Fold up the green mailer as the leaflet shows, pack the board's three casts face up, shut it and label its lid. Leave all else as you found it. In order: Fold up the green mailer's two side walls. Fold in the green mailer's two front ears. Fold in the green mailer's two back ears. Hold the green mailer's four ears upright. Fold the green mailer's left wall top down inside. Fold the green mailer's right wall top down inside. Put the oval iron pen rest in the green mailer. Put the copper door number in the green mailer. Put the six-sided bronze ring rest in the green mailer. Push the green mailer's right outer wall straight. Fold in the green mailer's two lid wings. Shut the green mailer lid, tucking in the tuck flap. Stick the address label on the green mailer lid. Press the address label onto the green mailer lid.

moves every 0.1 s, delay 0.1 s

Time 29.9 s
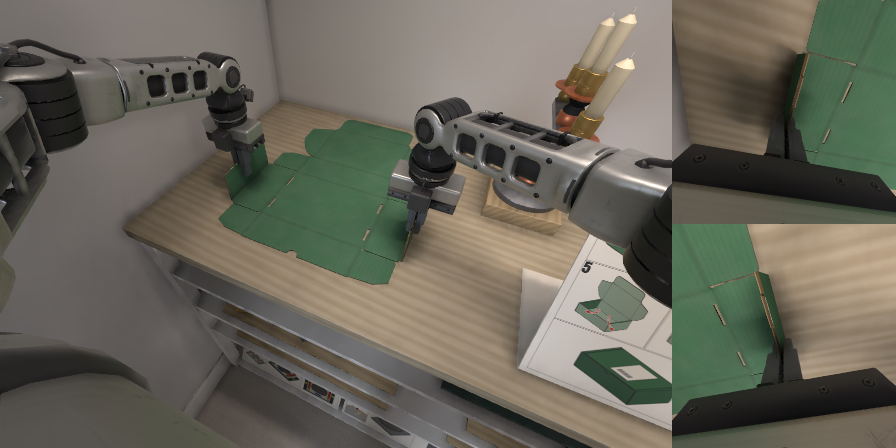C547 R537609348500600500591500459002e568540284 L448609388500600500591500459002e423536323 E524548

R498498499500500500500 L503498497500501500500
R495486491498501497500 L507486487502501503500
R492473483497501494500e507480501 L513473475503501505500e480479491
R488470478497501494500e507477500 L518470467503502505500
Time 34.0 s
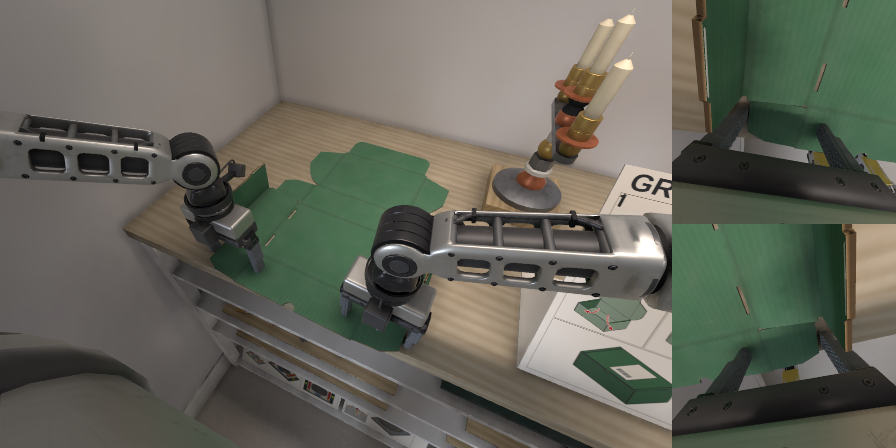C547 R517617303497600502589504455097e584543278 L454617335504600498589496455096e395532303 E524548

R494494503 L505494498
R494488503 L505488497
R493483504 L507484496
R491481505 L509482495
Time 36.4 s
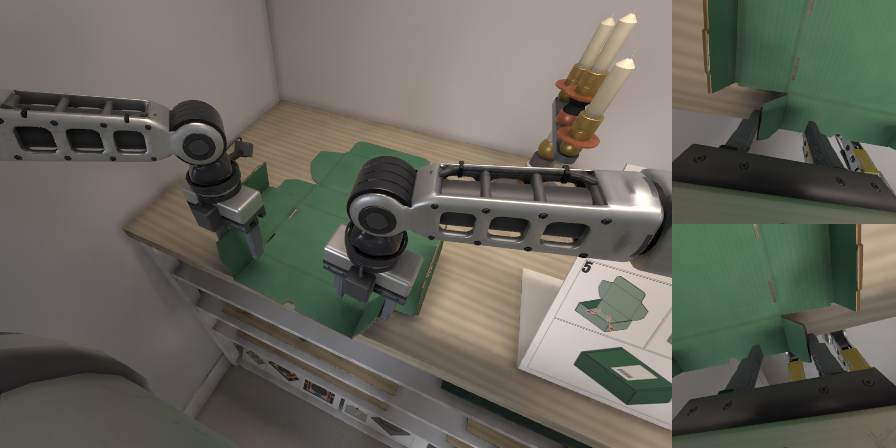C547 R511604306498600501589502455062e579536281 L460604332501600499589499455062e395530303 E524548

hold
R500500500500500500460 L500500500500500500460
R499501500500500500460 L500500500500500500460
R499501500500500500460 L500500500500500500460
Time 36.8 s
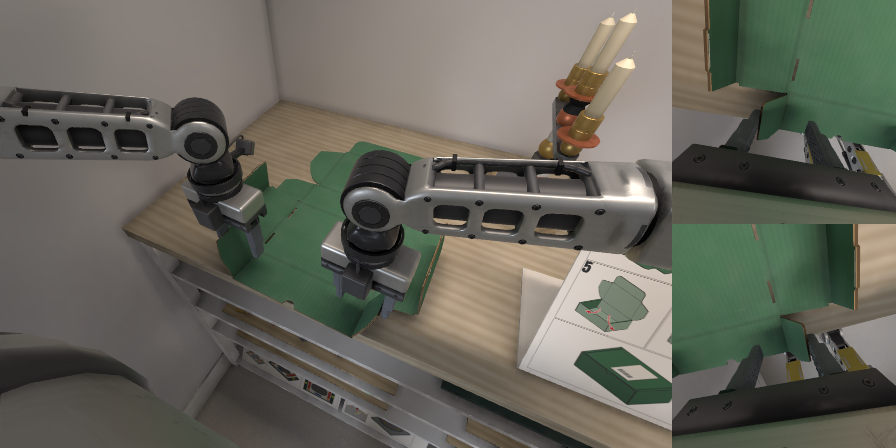C547 R511603306500600500589500455048e578536282 L460603332500600500589500455060e396530304 E524548

R500500500500500500478 L500500500500500500471
hold
hold
hold
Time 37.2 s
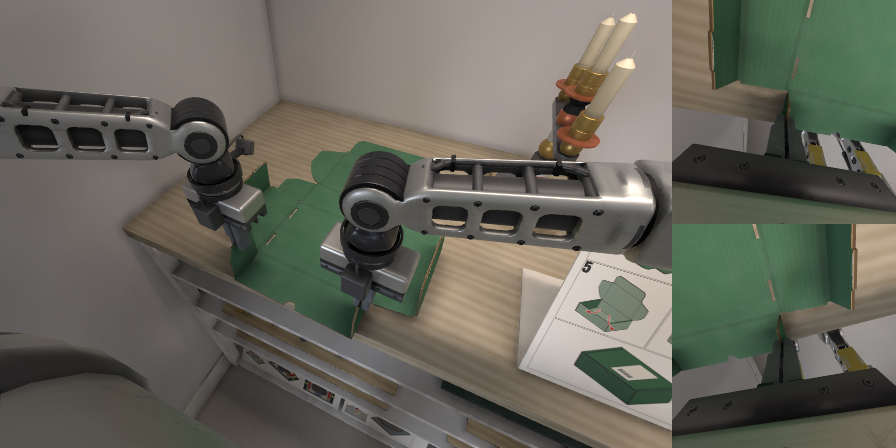C547 R511603306500600500589500455002e578536282 L460603332500600500589500455002e396530304 E524548

hold
R489503506504500507529 L511503493496501493529
R478505512508501514540 L522506487493501486540e499500499
R473507514509500517521 L527508486491500484524
R473508514508500516500 L527508487491500484500
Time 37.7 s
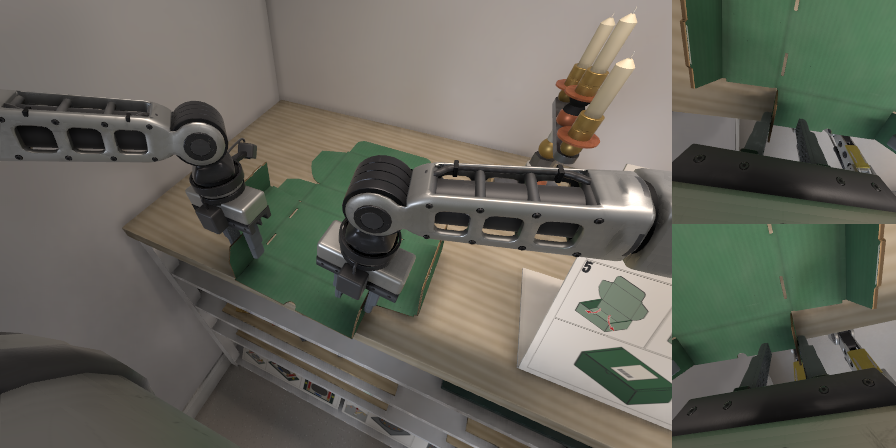C547 R506604308490599505589511455042e579538281 L464605329510599495589489455042e396530303 E524548

R479513511507500513497 L521513489493500487497
R486517508505500510496 L514516493496500490496
R492518504503500506500 L508517495497500494500
R498512501501500501512 L502512498499500499512
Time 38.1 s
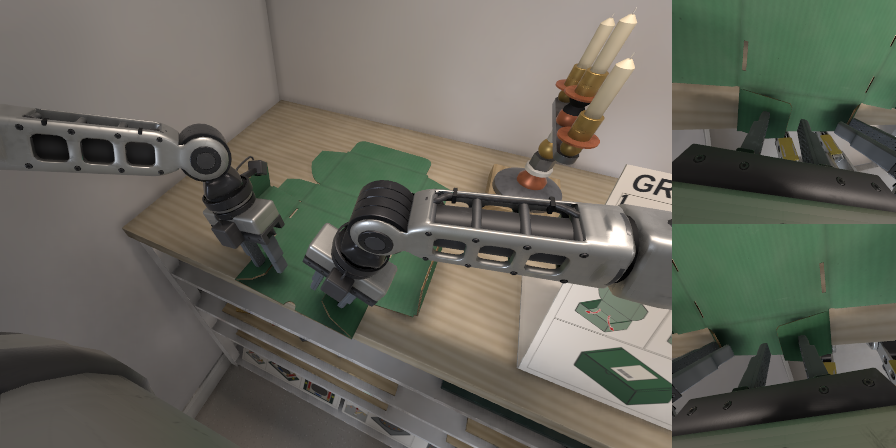C547 R497611313470594515584533457040e580548279 L474611325530594485584467457040e397533305 E524548

R506490496497500494500 L493490503503500506500
R516468493494500488515e498469508 L485467509506500512512
R527457493493500486500 L479457519508500513500
R535459496493500487510 L476460527507500513509
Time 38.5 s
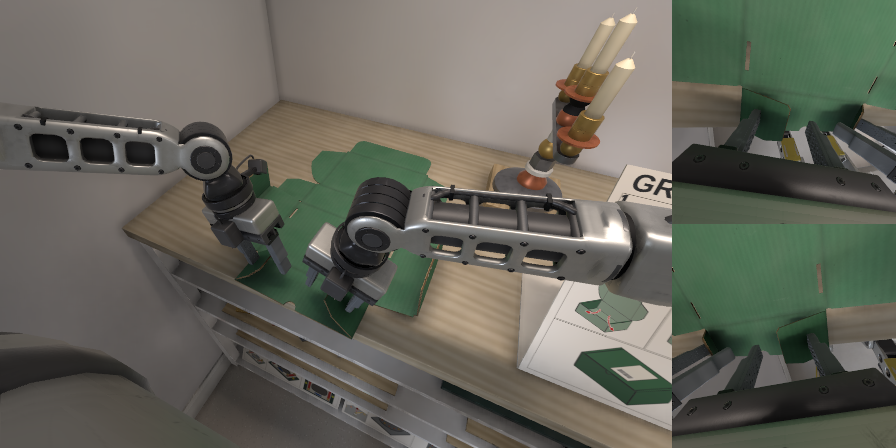C547 R501604311480598510587522456064e579539281 L470604327520598490587478456064e396530303 E524548

R539467504494500490500 L482468535505500510500
R539475515496500493508 L491476541503500507508
R538486528 L503486547502500504500e523491521
R536494538499500498508 L512494551501500502508
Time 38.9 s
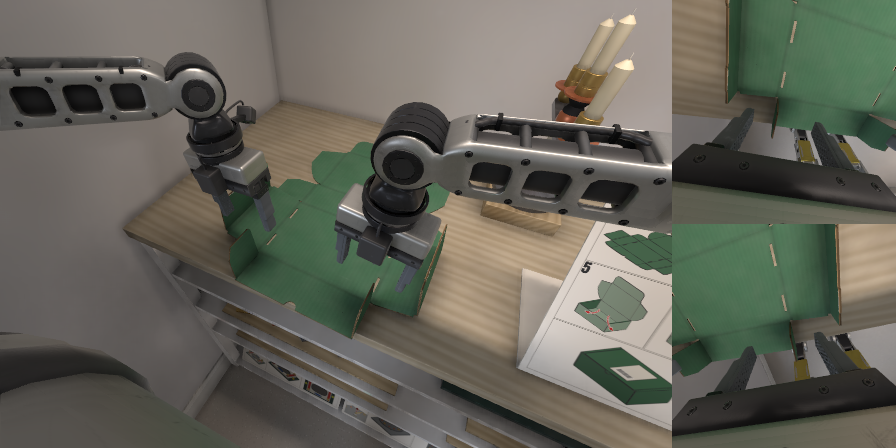C547 R515592314493600504589508455082e584532280 L464592340508600496589491455081e398528306 E524548

R536499543 L516498554501500502500
R534500544499500499506e494498503 L517501553501500501507
R533504542 L516504551
R531510539 L515510548
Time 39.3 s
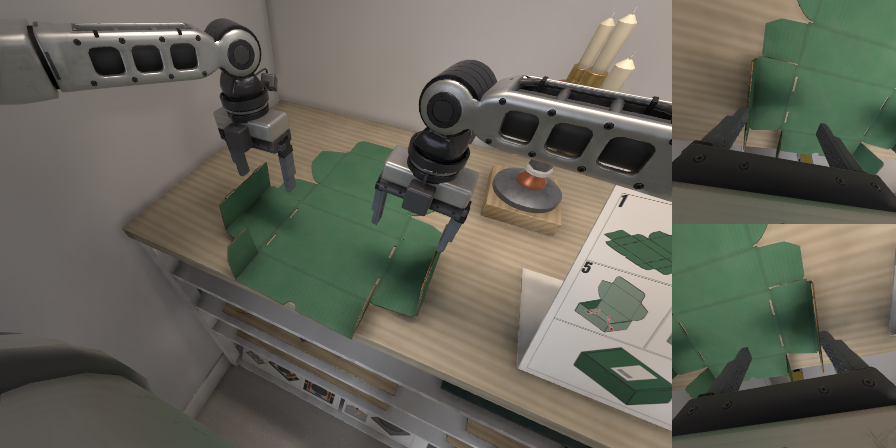C547 R532590334495600502589506455096e583531280 L470590365505600497589494455096e416526320 E524548

R526524533 L513524541
R520537527 L511538533501500501500
R513547518 L507548521e531521509
R507548511501500499500 L504548512e524520505
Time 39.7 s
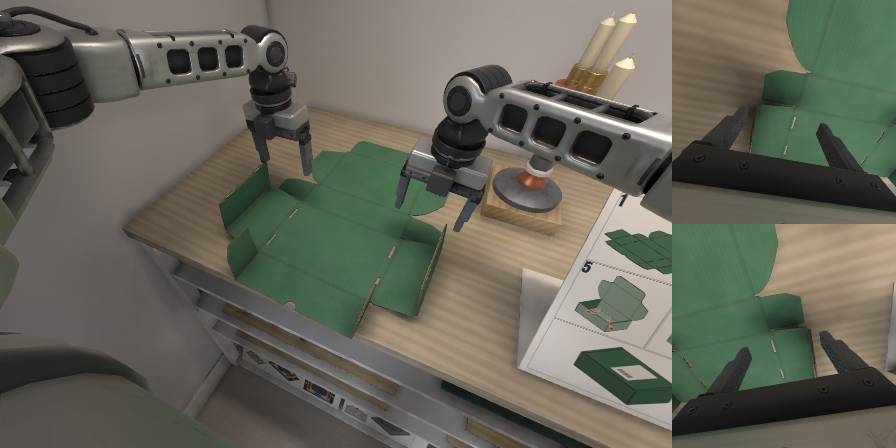C547 R541600346494600502589506455096e578536282 L474599380505600497589494455096e429531325 E524548

R503531505 L501532505e512514501
R500511501
hold
L500500500
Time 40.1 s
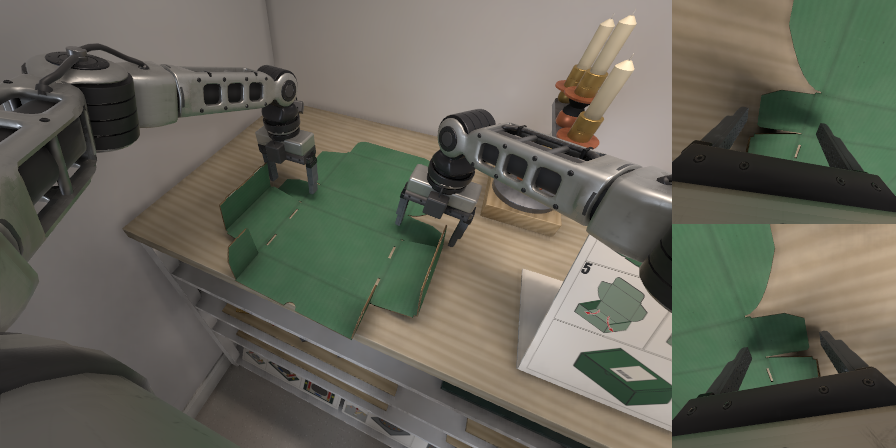C547 R543613349495600502589505455096e573543282 L475613383504600497589495455096e435537327 E524548

R500501501
R499505502 L502505500
R497509502 L504509500
R497510502 L505511500
